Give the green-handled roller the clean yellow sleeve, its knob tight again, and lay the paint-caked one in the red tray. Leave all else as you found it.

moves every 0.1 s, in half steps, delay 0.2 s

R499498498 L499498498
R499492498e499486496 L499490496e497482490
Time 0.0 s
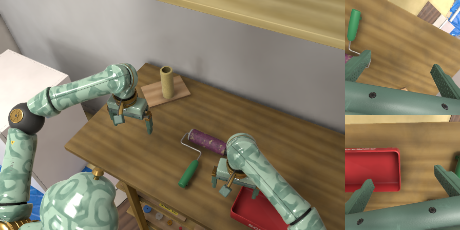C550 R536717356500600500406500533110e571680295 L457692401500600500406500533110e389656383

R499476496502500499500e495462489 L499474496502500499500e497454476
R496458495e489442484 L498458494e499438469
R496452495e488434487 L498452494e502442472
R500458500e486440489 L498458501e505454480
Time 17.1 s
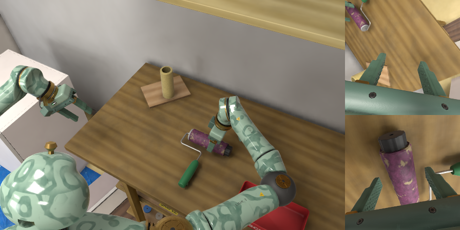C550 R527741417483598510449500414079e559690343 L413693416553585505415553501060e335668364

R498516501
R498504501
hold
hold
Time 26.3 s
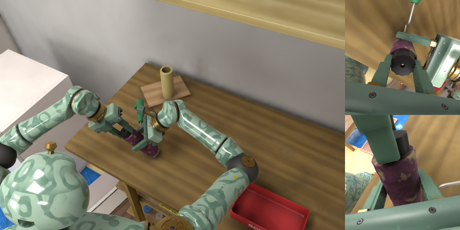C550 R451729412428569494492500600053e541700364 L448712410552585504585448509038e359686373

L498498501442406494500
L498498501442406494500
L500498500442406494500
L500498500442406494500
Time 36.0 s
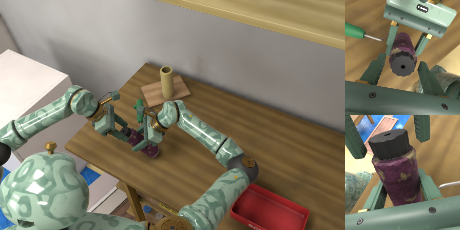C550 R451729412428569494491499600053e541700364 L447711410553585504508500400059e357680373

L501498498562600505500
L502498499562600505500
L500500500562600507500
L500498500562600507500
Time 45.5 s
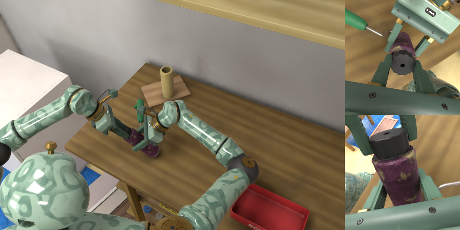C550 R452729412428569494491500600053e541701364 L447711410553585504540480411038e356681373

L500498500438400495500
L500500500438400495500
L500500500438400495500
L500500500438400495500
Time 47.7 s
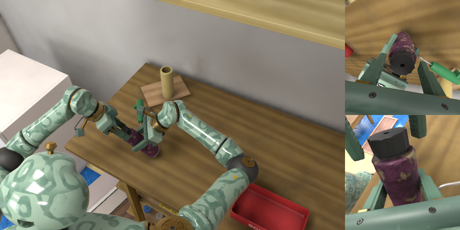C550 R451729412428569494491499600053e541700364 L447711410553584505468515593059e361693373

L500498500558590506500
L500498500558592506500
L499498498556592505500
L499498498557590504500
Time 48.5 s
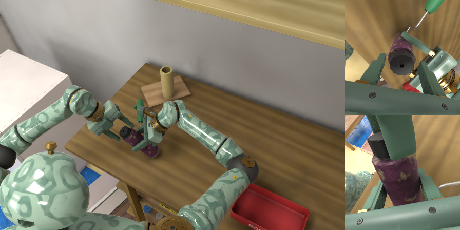C550 R451729412428569494491499600053e541701364 L447711410553584505575450543059e358686373

L499500498556590505500
L499500498557590504500
L500498500557590504500
L500498500558592506500
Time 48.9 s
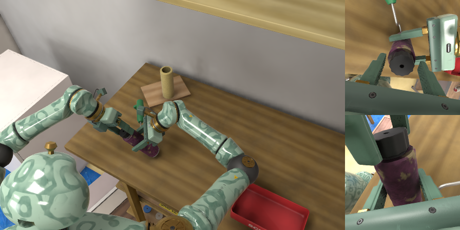C550 R451729412428569494491499600053e541701364 L447711410553585504576454454059e357682373

L500498500558592506500
L499498498557590504500
L499500498553584503500
L499500498532552503500
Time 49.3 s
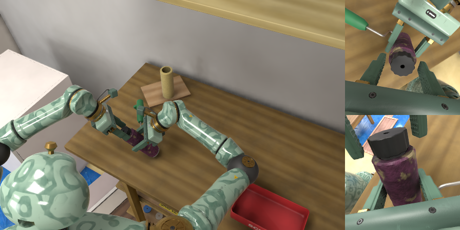C550 R451729412428569494491499600053e541701364 L447711410553585505533485407059e356680373

L500498500511518501500
L502498499
hold
L499500498498496501460
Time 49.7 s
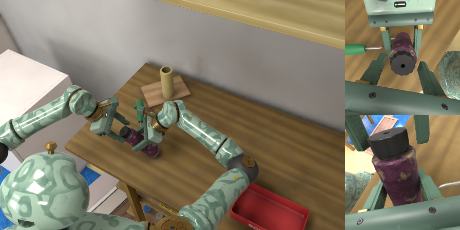C550 R451729412428569494491499600053e541701364 L447711410553584505485515402059e355679372

L499500498489480499460
R499500498 L498500499477460498461
L498500499462438497500e502512501
L498500501451418496500
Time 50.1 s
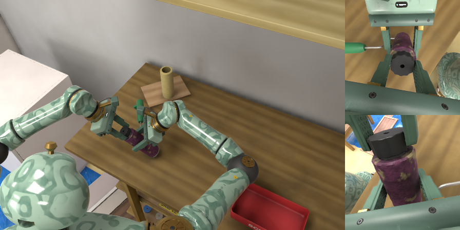C550 R451729412428569494491499600053e541701364 L447711410553584505488513402039e355679372

L498500501444410495500
L498500501443410496500
L499500498444410495500
L499500498444410495500
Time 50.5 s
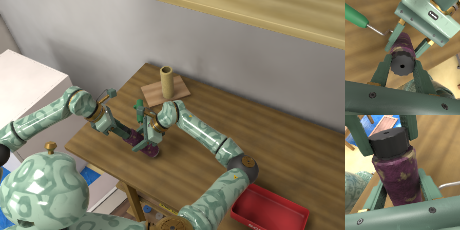C550 R451729412428569494491499600053e541700364 L447711410554584505537482409039e356681372

L499498498444410495500
L500498500443410496500
L499500498443410496500
L499500498444410495500e509518502
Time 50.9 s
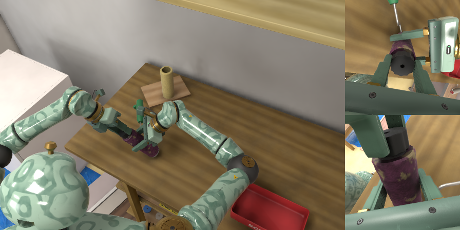C550 R451729412428569494490499600053e541700364 L447711410554584505583449477039e356684373

L499500498444412495500
L499500498443412496500
L499498498443410496500
L499498498443410496500
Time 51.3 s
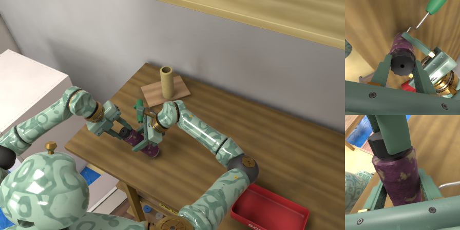C550 R451729412428569494491499600053e541700364 L447711410554584506569452554039e357687373

L499498498443410496500
L498496499444410495500
L496494499444410495500
L498494499448418494500
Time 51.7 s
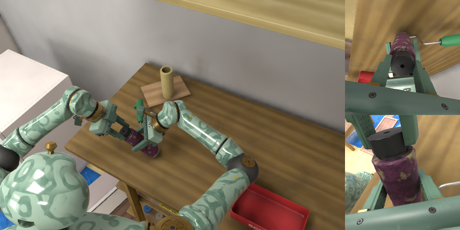C550 R451729412428569494491499600053e541701364 L447711410553584505522480596039e359691373

L499498498467448495500
hold
L499498498498498501500
hold
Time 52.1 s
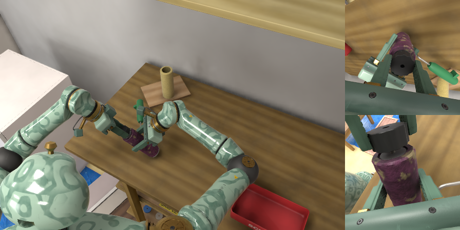C550 R451729412428569494491499600053e541700364 L446710410553584506459520589039e360693373

hold
L496490499
L489482499
L476478503506510505500
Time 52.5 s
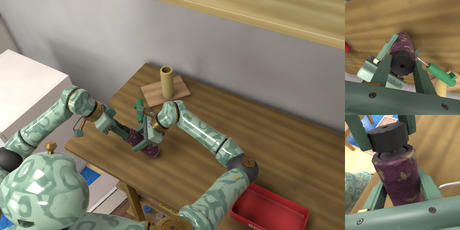C550 R451729412428569494491499600053e541700364 L446710410553585505458521588039e360693373

L465482510511522509500
L455502524520540519500
L448526536527556528500
L446542543525564530500
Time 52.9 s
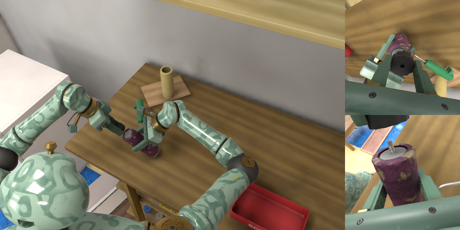C550 R451729412428569494491499600053e541700364 L441706411551586505464516592039e357689373

R502498499501500504500 L444550543524568531500
R506496500500500508500 L444560543522568531500
R511492501500500515500 L446568543517566530500
R515488500500500521500 L444578543511564530500
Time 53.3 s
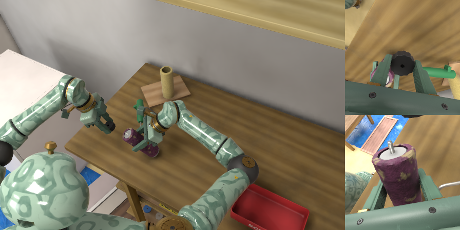C550 R452729412428569494491499600053e541701363 L429715420533594502509495599039e358681373

R519488501499500525500 L446584543509560531500
R521488502497500526500 L453582539505552526500
R523488502498500528500 L461578530502542522500
R523490502498500528500 L475564520502528514500
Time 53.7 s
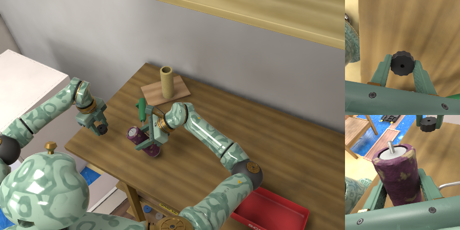C550 R454727412420560494491498600053e544703360 L418729429514599500551493586039e365680374

R523492502497500526500 L488548510502514508500
R523492502497500526500 L495532504501506504500
R525494501497500526500 L500520500
R523496502498500523500
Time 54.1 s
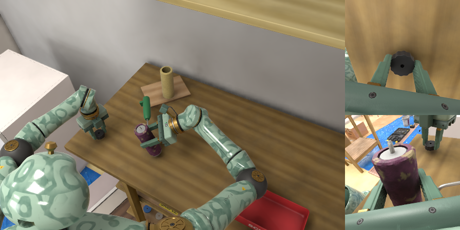C550 R459724412410543493491498600053e547707355 L411745435500600500573500569039e372686374

R521498500497500520500 L501502498
R515498500498500515500
R510500499498500509500
hold
